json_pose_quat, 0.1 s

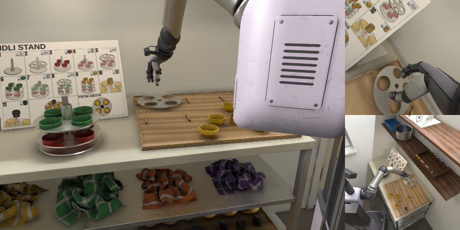R 476 -528 119, 4 5 -100, 70 -72 -1, 46, tips 12 10 105, 20 69 106, 5 68 105, -9 34 55. Base. Camera 91 471 384, 28 -89 -35, -95 -30 0
{"arm": {"position": [0.476, -0.528, 0.119], "rotation": [0.014, -0.927, -0.375, -0.026], "gripper": 0.046, "thumb": [0.012, 0.010, 0.105], "index": [0.020, 0.069, 0.106], "middle": [0.005, 0.068, 0.105], "ring": [-0.009, 0.034, 0.055]}, "base": [0.000, 0.000, 0.000]}

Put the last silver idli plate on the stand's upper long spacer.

{"arm": {"position": [0.447, -0.598, 0.085], "rotation": [0.000, -0.965, -0.264, -0.006], "thumb": [0.012, 0.010, 0.104]}}
